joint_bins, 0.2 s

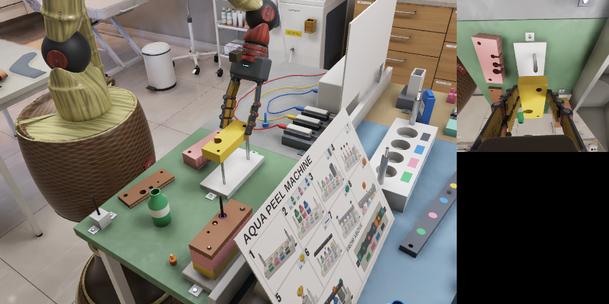R joints -8 15 26 98 -31 60 -43, 524 -51 1030, -16 -47 -87, 95 -33 0, 55. Torso joints 264. Base. Camera 743 -865 1569, -24 77 -60, 97 24 -7

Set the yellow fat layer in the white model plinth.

127 129 128 128 128 128 129 87 128 128 128 128
